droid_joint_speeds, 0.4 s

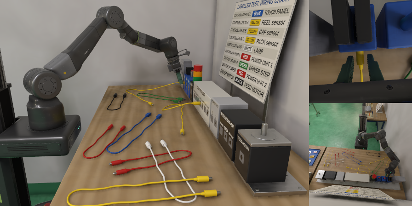R joints -40 60 47 -14 59 46, 698 389 922, 32 0 -95, 0 -100 0, 25. Torso joints 432. Base. Camera 455 -1025 1242, 6 95 -30, 100 -7 -1

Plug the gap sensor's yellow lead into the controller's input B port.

[-0.02, -0.19, 0.17, -0.06, 0.08, 0.26, 0.77, 0.000, 0.000, 0.000, 0.000]
